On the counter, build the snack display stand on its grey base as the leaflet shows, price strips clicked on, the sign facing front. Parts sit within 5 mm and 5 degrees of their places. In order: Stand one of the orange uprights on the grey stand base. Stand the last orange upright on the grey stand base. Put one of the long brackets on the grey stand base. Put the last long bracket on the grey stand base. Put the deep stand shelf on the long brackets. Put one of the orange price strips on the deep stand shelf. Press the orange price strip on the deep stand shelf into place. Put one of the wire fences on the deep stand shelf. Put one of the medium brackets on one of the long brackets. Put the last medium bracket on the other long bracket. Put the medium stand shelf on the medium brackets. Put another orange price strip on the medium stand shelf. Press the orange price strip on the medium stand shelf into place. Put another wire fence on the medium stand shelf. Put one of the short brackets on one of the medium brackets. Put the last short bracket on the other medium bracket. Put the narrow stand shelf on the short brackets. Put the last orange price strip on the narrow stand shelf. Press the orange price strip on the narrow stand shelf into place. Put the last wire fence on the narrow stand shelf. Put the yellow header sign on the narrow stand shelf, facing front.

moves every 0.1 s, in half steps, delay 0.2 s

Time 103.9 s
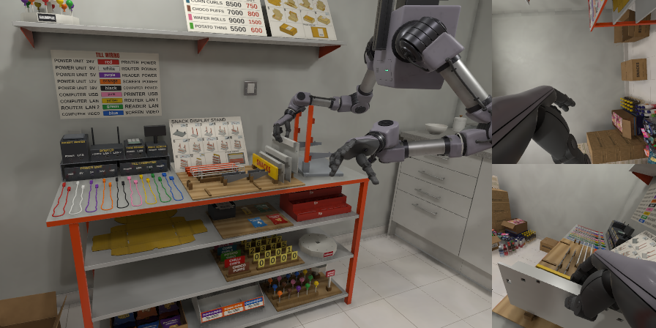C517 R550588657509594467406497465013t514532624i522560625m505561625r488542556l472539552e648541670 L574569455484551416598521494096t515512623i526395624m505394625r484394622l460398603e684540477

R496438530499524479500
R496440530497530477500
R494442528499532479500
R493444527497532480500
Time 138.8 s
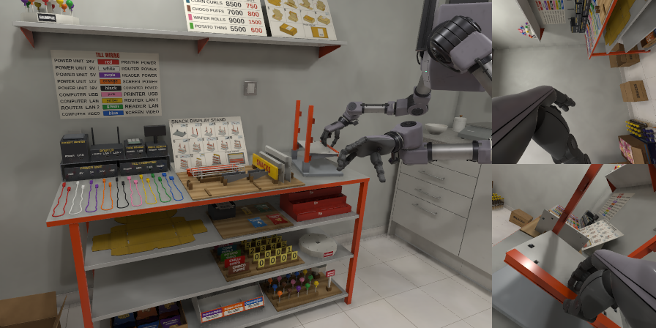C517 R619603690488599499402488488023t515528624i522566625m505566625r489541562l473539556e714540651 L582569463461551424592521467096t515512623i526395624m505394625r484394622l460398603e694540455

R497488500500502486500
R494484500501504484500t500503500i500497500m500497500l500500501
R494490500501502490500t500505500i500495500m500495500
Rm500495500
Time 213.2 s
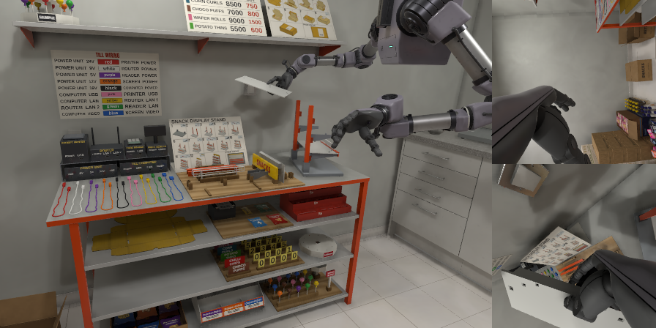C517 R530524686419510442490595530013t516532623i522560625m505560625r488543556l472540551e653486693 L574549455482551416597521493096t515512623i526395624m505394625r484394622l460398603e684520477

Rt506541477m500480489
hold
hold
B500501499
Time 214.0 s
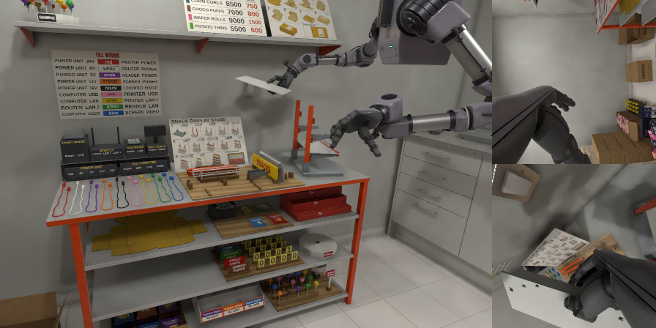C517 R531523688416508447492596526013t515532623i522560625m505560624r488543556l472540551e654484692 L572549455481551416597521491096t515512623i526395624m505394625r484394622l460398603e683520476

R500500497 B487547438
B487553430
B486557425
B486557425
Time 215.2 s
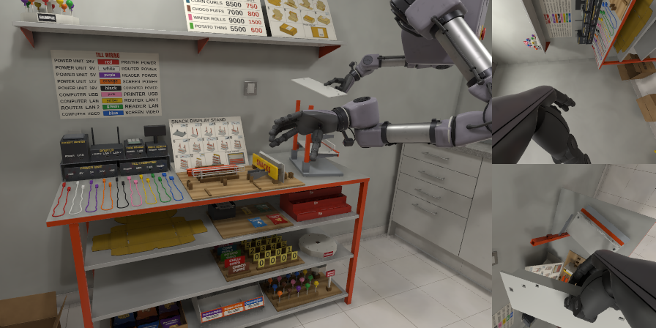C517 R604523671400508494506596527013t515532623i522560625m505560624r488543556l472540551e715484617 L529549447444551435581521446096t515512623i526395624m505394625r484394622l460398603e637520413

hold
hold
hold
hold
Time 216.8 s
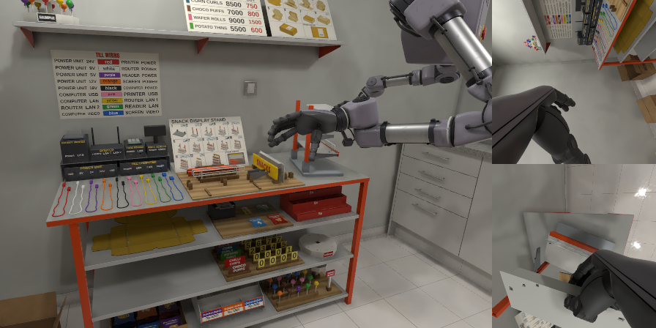C517 R623556682404511525512599502014t514532623i522560625m505560625r488543556l472540551e716499608 L529549448444551435581521446096t515512623i526395624m505394625r484394622l460398603e636520412

R466568525500512494500m500479489
R456554521500508494500
R458536514501504496500
R465522507
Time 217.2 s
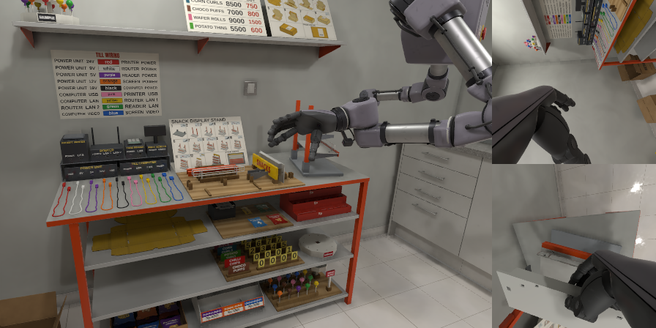C517 R620572687407514535514599499014t514532623i522560625m505561625r488543556l472540551e703517601 L529549447443551435581521446096t515512623i526395624m505394625r484394622l460398603e636520412

R480508503
R494502503
hold
hold
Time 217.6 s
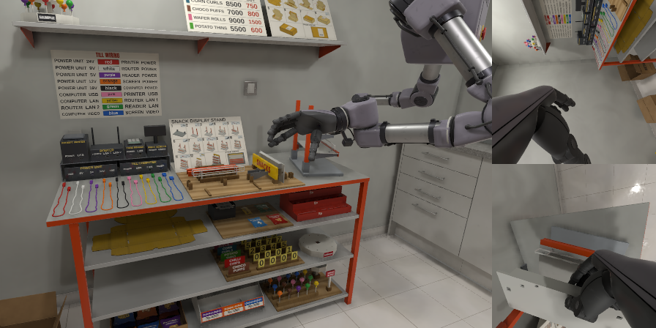C517 R614577688408515536516599499014t513532623i522560625m505561625r488543556l472540551e691523600 L529549448443551435581521446096t515512623i526395624m505394625r484394622l460398603e636520412

hold
R499498501500500500500
hold
hold
R500498500
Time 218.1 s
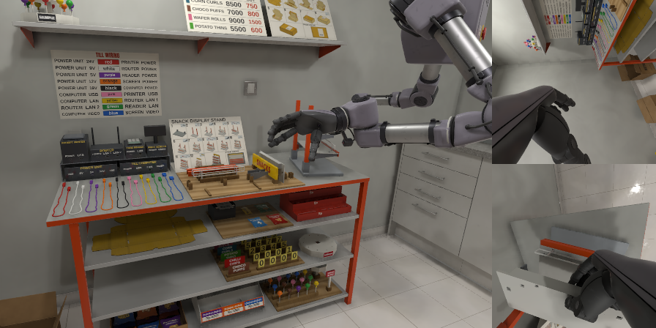C517 R614577689408516536516599499014t513532623i522560625m505561625r488543556l472540551e691523600 L529549448444551435581521446096t515512623i526395624m505394625r484394622l460398603e636520412

Rt509541478
hold
hold
hold
hold
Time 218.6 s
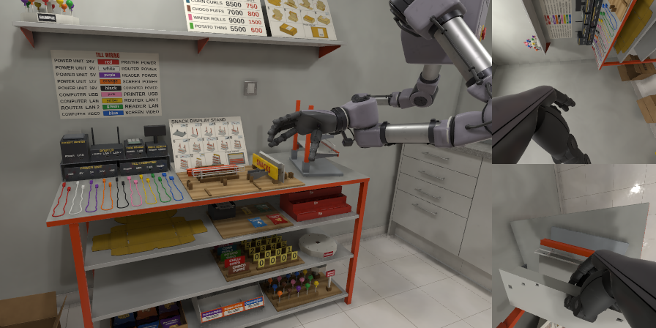C517 R614577688408516536516599499014t515532623i522560625m505560625r488543556l472540551e691523600 L529549448444551435581521446096t515512623i526395624m505394625r484394622l460398603e636520412

R503498503
hold
hold
hold
R490506501500498500500
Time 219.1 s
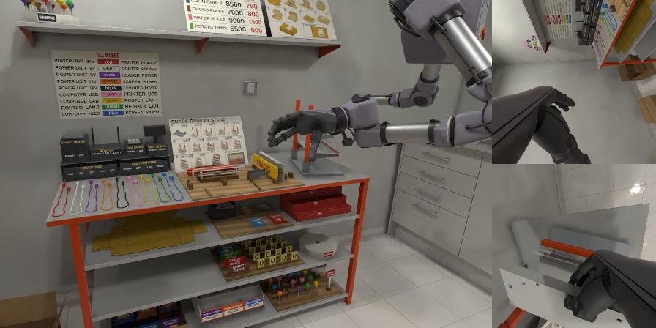C517 R615577689408516536516599499014t515532623i522560625m505560625r488543556l472540551e691523600 L529549448444551435581521446096t515512623i526395624m505394625r484394622l460398603e636520412

R484516501499494501500
R484518501
R492516503499496501500
R496514501
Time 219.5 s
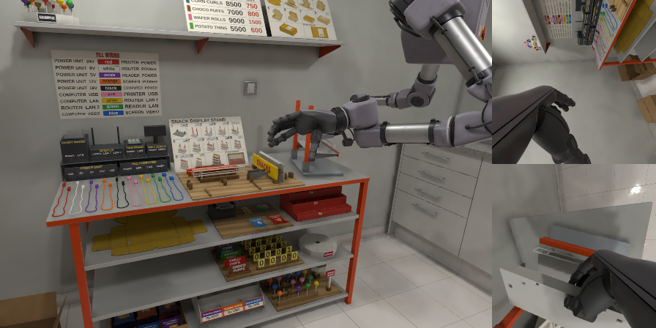C517 R612579689407516534516599499014t515532623i522560625m505560625r488543556l472540551e688524600 L529549448443551435581521446096t515512623i526395624m505394625r484394622l460398603e636520412

R497514500
R497516500
R499518501
R500512500
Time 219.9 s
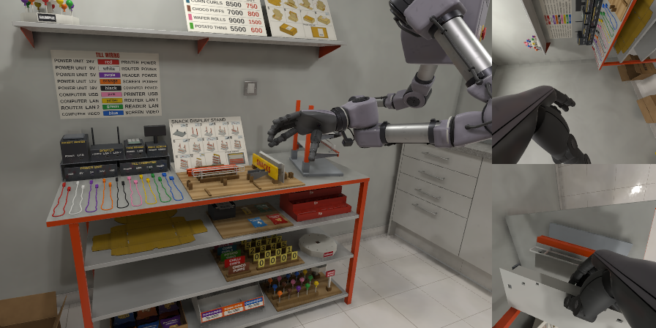C517 R611582689407515533516599498014t516532623i522560625m505560625r488543556l472540551e685524601 L529549448444551435581521446096t515512623i526395624m505394625r484394622l460398603e636520412

hold
Rt505541478
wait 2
R500500500t502523491i499487495m500490495
R500496500t501500500i500499500m500499500
R500494500t500499500i500501500m500501500
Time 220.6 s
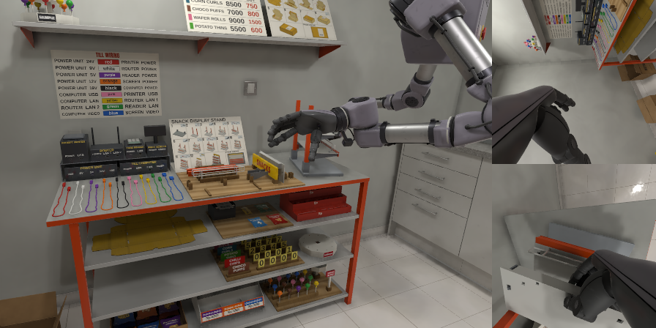C517 R611584689407515533515599499014t516532623i522560625m505560625r488543556l472540551e683525601 L529549448444551435581521446096t515512623i526395624m505394625r484394622l460398603e636520412

R500494500
Rt500500499i500500499m500500499
Rt500499500
Rt500495500i500503499m500503499
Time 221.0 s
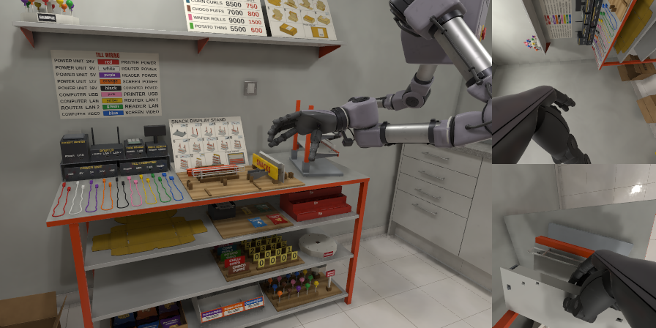C517 R611583689407515533516599498018t516530624i522563626m505563626r488543556l472540551e684525601 L529549448444551435581521446096t515512623i526395624m505394625r484394622l460398603e636520412

Ri500504500m500505500r500498505l500499504
Rt499497501i500504500m500505500r500497506
Rm500502500r500497507l500499505
Ri500499500r500499505l500499504
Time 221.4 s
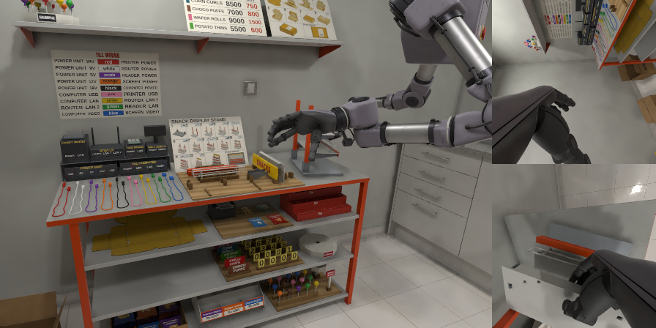C517 R611583689407515533516599498027t516526624i522567625m505567625r488541559l472539553e684525601 L529549448444551435581521446096t515512623i526395624m505394625r484394622l460398603e636520412

Rt500501500i500499500m500499500r500500504l500499504
hold
R500502497
hold
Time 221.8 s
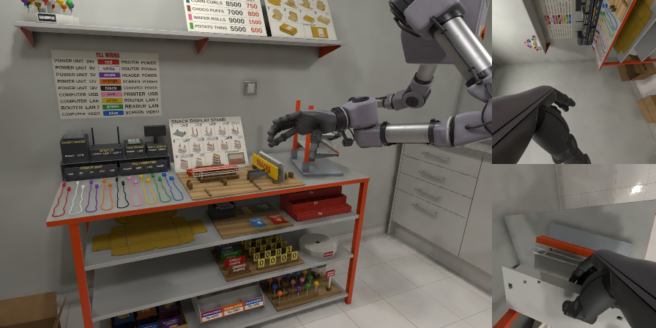C517 R611583689407515533516599498027t515526624i522568625m505568625r489540565l473538559e684525601 L529549448444551435581521446096t515512623i526395624m505394625r484394622l460398603e636520412

hold
hold
R517496494
R535494487501500499500
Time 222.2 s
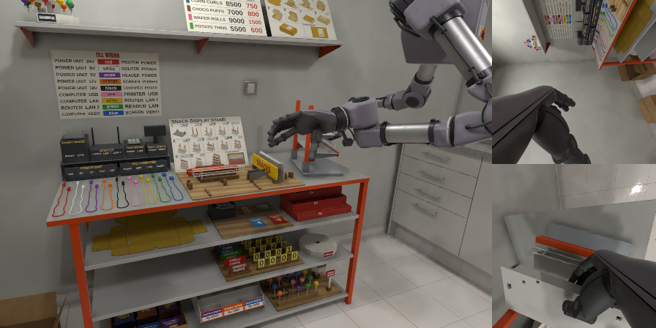C517 R611583689407515533516599498027t515526624i522568625m505568625r489540566l473538559e684525600 L529549448444551435581521446096t515512623i526395624m505394625r484394622l460398603e636520412

R548492483503498497500
R541488482503494494500
R528480486507488487500
R516474487511482483500t500501500i500498500m500498500
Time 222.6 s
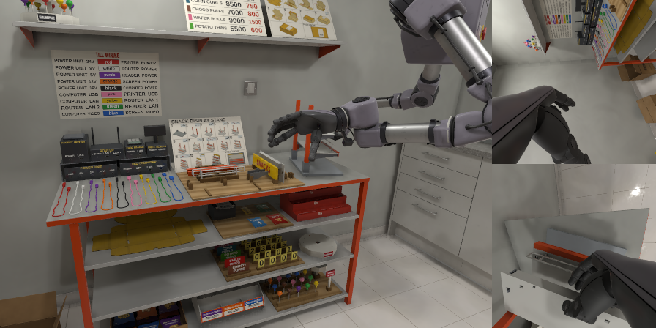C517 R618582686407516532517598500027t515526624i522568625m505568626r489540566l473538559e691523599 L529549448444551435581521446096t515512623i526395624m505394625r484394622l460398603e636520412

R506466489514478477500t500503499m500498499
R503460492514478475500t501509498i500496499m500495498r500500498l500500499
R500452492516476473500t500501500i500499500m500499500r500500501l500499500
R499448493517476475500t500504500i500497500m500498500r500500499l500500499
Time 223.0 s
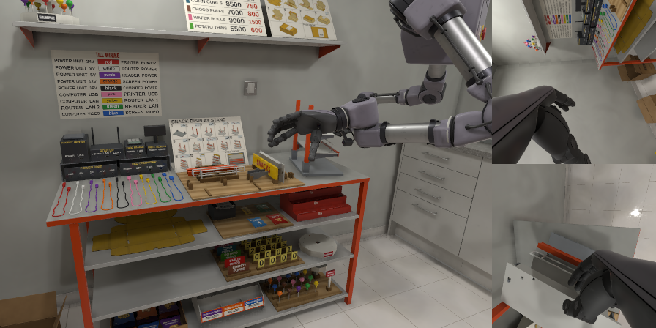C517 R621576683406527522530595511023t515528624i522566625m505566625r489540566l473538559e699520599 L529549448444551435581521446096t515512623i526395624m505394625r484394622l460398603e636520412

R497448494514480477500t499496501i500501500m500502501r500500501l500500501
R496450496511484480500i500501500
R497456497510488484500
R496466499507492490500
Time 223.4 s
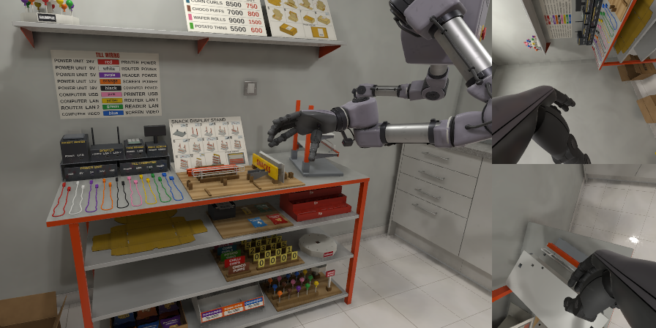C517 R621566681410542512544586527020t515530624i522564625m505565625r489540565l473538559e703516602 L529549448444551435581521446096t515512623i526395624m505394625r484394622l460398603e636520412

R499480499503494494500
hold
R500500500500500500500
hold
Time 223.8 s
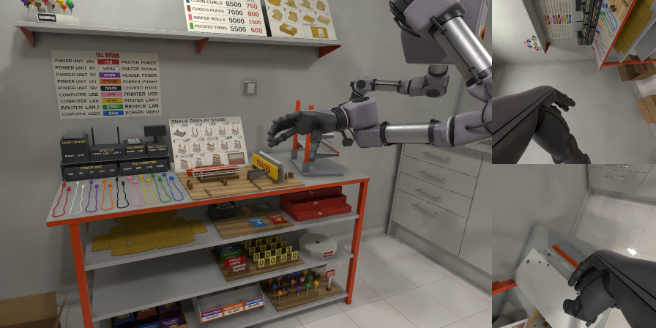C517 R621560681413548508548581533023t515528624i522565625m505566625r489540566l473538560e704513604 L529549448444551435581521446096t515512623i526395624m505394625r484394622l460398603e636520412

hold
B501499501
B505498506
B512496516
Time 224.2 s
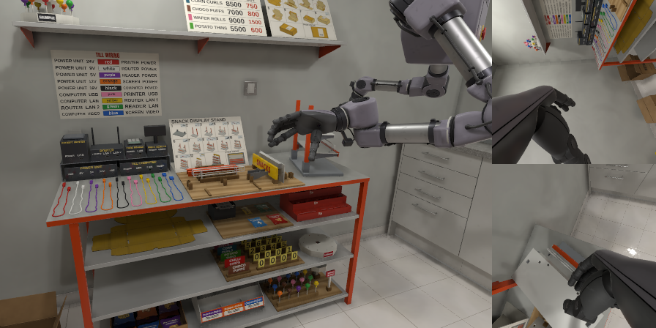C517 R621560681413548509548582533023t515528624i522565625m505566625r489540566l473538560e704513604 L529549448444551435581521446096t515512623i526395624m505394625r484394622l460398603e636520412

B522493528
R497498503 B532490540
B540488550
B547487559
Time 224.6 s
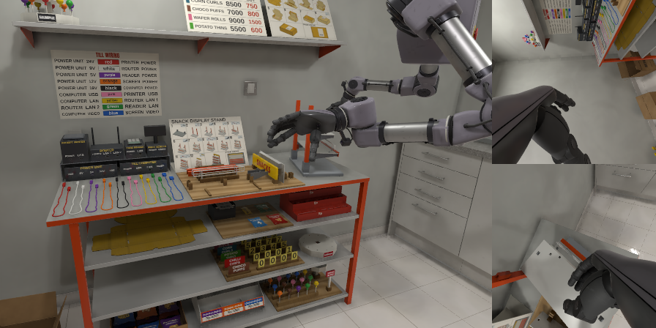C517 R607561684412548504546582535023t515528624i522565625m505566625r489540566l473538560e697513610 L529549446447551432584521450096t515512623i526395624m505394625r484394622l460398603e636520416

B554486567
B558485573
B562484578
B564483581
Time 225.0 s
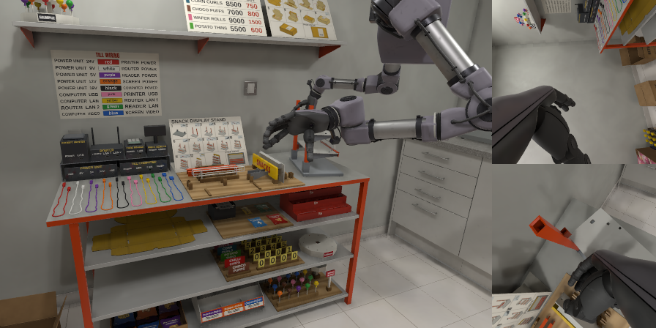C517 R561561692413548488539582543023t515528624i522565625m505566625r489540566l473538560e665514633 L526549444460552424592521466096t515512623i526395624m505394625r484394622l460398603e638520431

B566483583
B564483581
B561484576
B557485572
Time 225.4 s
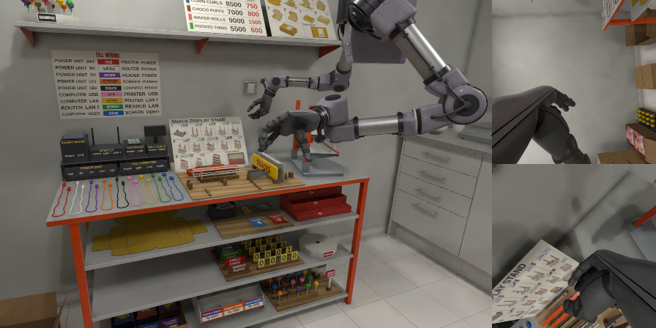C517 R499560689418548468527582551023t515528624i522565625m505566625r489540566l473538560e615514656 L524549440479552417597521489096t515512623i526395624m505394625r484394622l460398603e636520453

B552486566
B547487560
B539489549
B531491539
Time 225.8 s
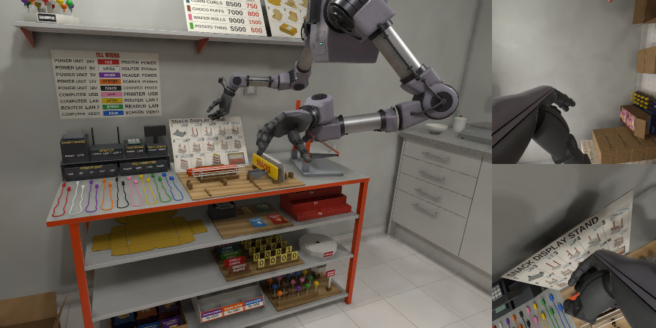C517 R448560674426548452517582555023t515528624i522565625m505566625r489540566l473538560e566514666 L523549435496552414597521509096t515512623i526395624m505394625r484394622l460398603e629520472

B522493529
B513495517
hold
hold
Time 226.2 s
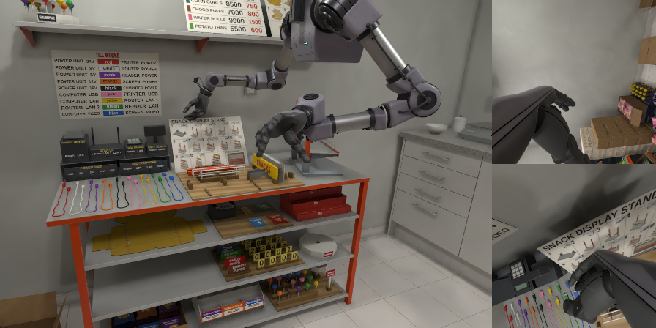C517 R422560663432548444511582557023t515528624i522565625m505566625r489540566l473538560e537514667 L522549433506551414596521519096t515512623i526395624m505394625r484394622l460398603e624520482

hold
hold
hold
hold
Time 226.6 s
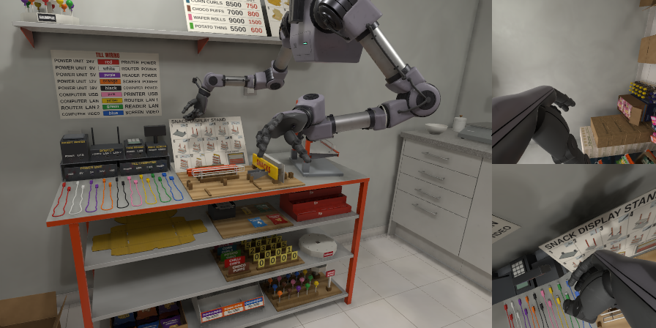C517 R422561662432548444511582557023t515528624i522565625m505566625r489540566l473538560e535514667 L523549433506551414596521519096t515512623i526395624m505394625r484394622l460398603e623520483

R507518501504496499500
R513538501511492497500
R523558500517488494500
R528572497521484493500
R534584497527482490500
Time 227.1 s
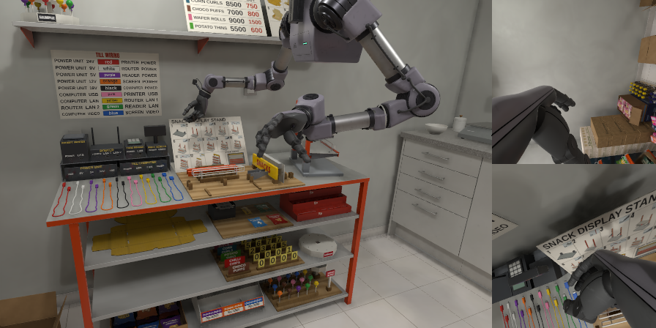C517 R424564663434550444510579560023t515528624i522565625m505566625r489540566l473538560e536515665 L523549433506551414596521519096t515512623i526395624m505394625r484394622l460398603e623520483

R538590493530482490500
R541590490531482489500
R541582487530482487500
R541576485531480486500
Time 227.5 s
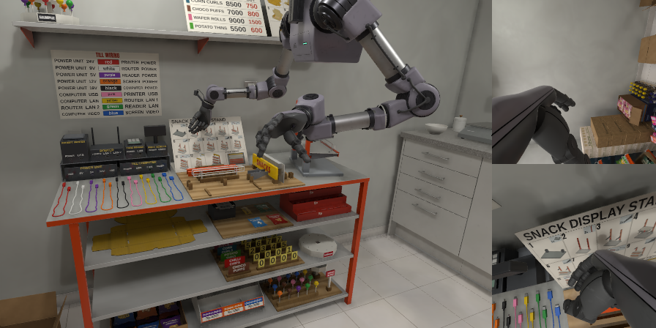C517 R431581662445564447505567574023t515528624i522565625m505566625r489540566l473538560e538524656 L523549433506551414596521519096t515512623i526395624m505394625r484394622l460398603e623520483

R540570483531480486500
R537562483531482486500
R534556483531482486500
R531548483531482486500
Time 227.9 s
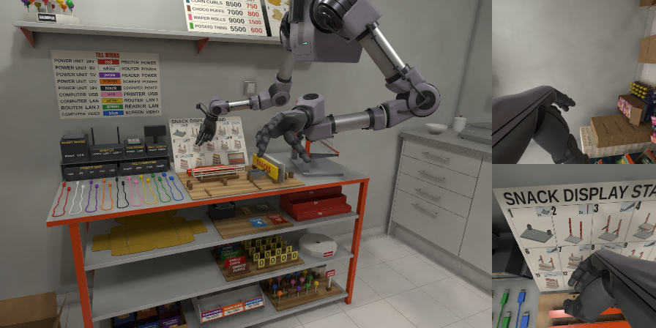C517 R440598660458579455499549587023t515528624i522565625m505566625r489540566l473538560e541532645 L523549433506551414596521519096t515512623i526395624m505394625r484394622l460398603e623520483

R530542484528482486500
R527534484528482486500
R527530484531482486500
R524524484531480486500
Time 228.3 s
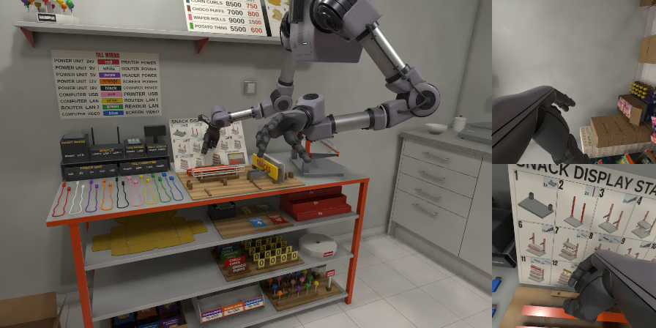C517 R447609657472591469490529595023t515528624i522565625m505566625r489540566l473538560e542538634 L523549433506551414596521519096t515512623i526395624m505394625r484394622l460398603e623520483

R523522486531480486500
R518516490528482486500
R517512489527482487500
R514508492525482489500
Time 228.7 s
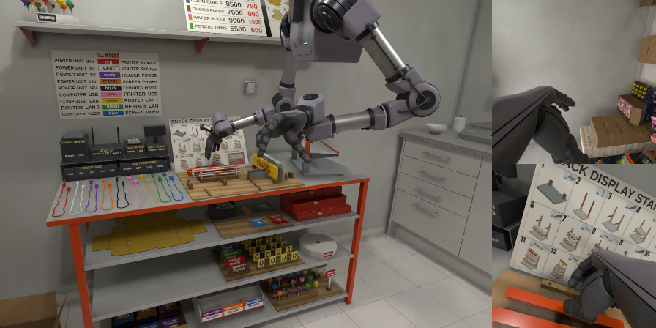C517 R453614655485598487478509597023t515528624i522565625m505566625r489540566l473538560e544541625 L523549433506551414596521519096t515512623i526395624m505394625r484394622l460398603e623520483

R513510493521484490500
R507508496517488492500
R506506497511492494500
R504502499506496497500
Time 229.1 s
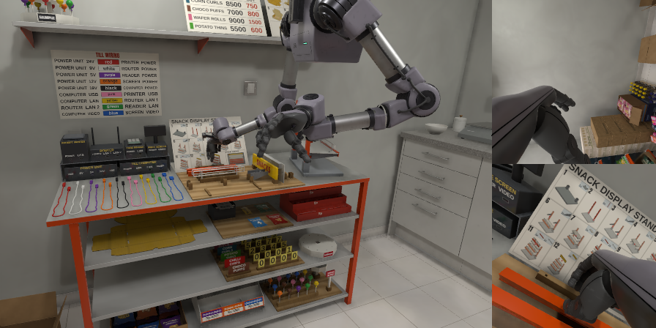C517 R456616654494600504466494594023t515528624i522565625m505566625r489540566l473538560e544542620 L523549433506551414596521519096t515512623i526395624m505394625r484394622l460398603e623520483

R503502500
hold
R500500500500500500500
R500500500
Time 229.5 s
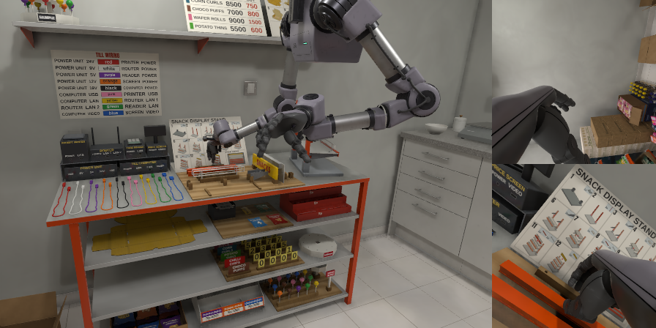C517 R457617654496599509463490592023t515528624i522565625m505566625r489540566l473538560e545542619 L523549433506551414596521519096t515512623i526395624m505394625r484394622l460398603e623520483

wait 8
R501500501
hold
hold
hold
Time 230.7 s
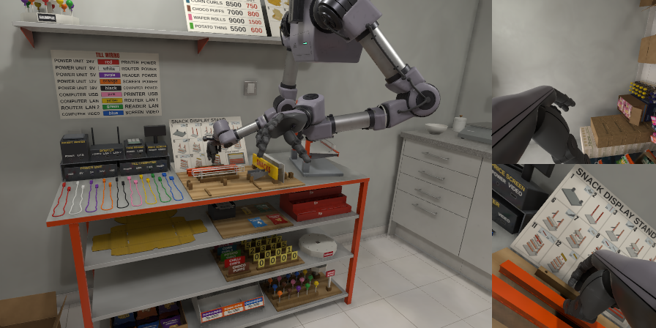C517 R457617654496599509463490592023t515528624i522565625m505566625r489540566l473538560e545542619 L523549433506551414596521519096t515512623i526395624m505394625r484394622l460398603e623520483

R500512497503500500500
R500524497504500501500
R500532497
R499532499
R499530499
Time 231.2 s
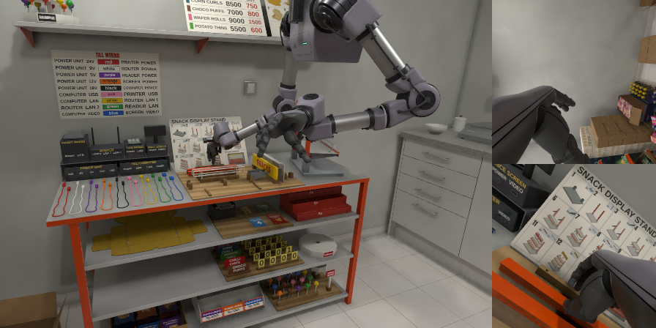C517 R457620654496599511463488592023t515528624i522565625m505566625r489540566l473538560e543543618 L523549433506551414596521519096t515512623i526395624m505394625r484394622l460398603e623520483

R500528500
R501516501
R501506499t500498501
hold
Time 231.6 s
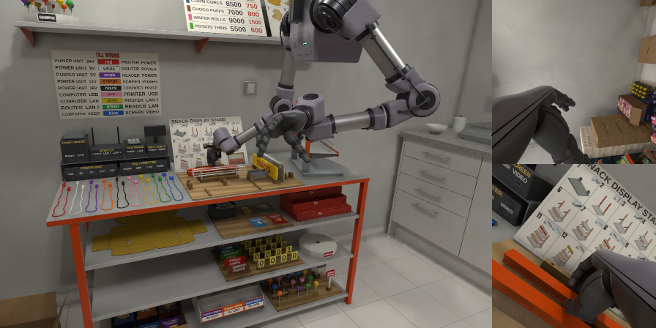C517 R457626654496599511463488592021t515529624i522565625m505566625r489540566l473538560e540542616 L523549433506551414596521519096t515512623i526395624m505394625r484394622l460398603e623520483

Rt500499501i500499500m500498500
Rt500503500i500496500m500495500
Rt500504500
R500502500t500504500i500496500m500495500
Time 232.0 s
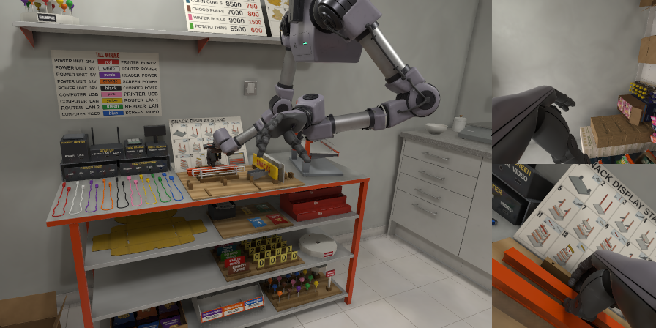C517 R457627654495599511463488592020t515530624i522565625m505565625r489540566l473538560e540542616 L523549433506551414596521519096t515512623i526395624m505394625r484394622l460398603e623520483

Rt501500500i500499500m500499500
Rt501504498i500498499m500497498r500500499l500500499
Rt501508498i500497499m500496498r500500497l500500497
Rt500508498
Rr500500497l500500497
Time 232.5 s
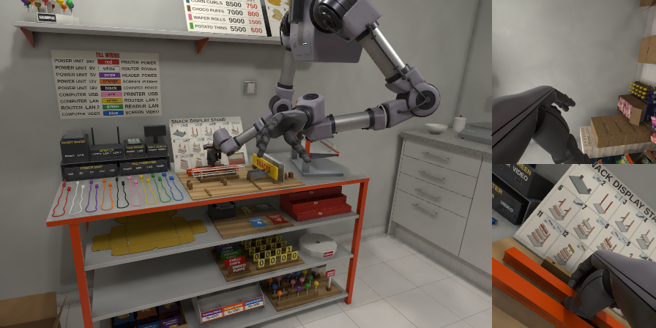C517 R457627654496599511463488592015t515532624i522562625m505562626r489540566l473538560e539542616 L523549433506551414596521519096t515512623i526395624m505394625r484394622l460398603e623520483

Ri500496499r500500497l500500498
Rl500500498
Rt501507498r500500497l500500498
hold
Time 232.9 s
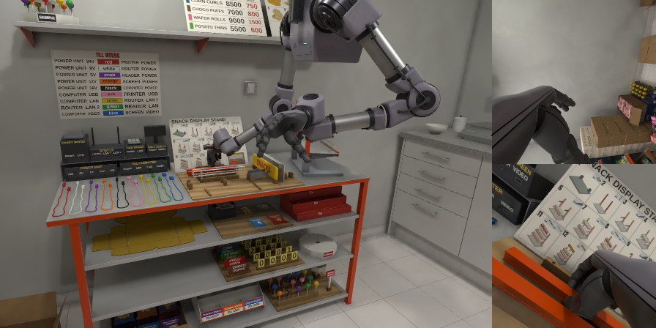C517 R457627654496599511463488592014t515533624i522562625m505562625r489540562l473538556e539542616 L523549433506551414596521519096t515512623i526395624m505394625r484394622l460398603e623520483

Rr500501497l500501498
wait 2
R501484499r500501499l500501498
R501468499
R501460501
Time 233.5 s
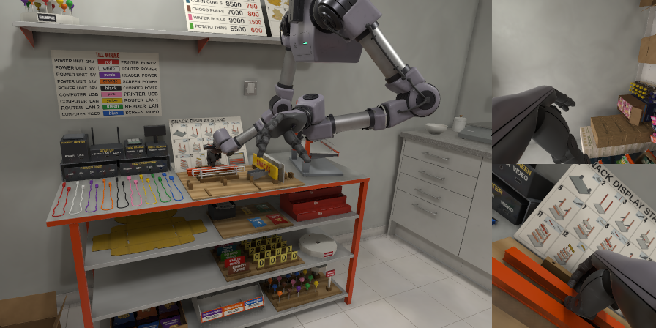C517 R457627654496599511463488592013t515534624i522562625m505562625r488541557l473539553e539542616 L523549433506551414596521519096t515512623i526395624m505394625r484394622l460398603e623520483

R499456504r500501499l500501499
R496446513497498500500
R490436521493494501500
R480420525489486503500
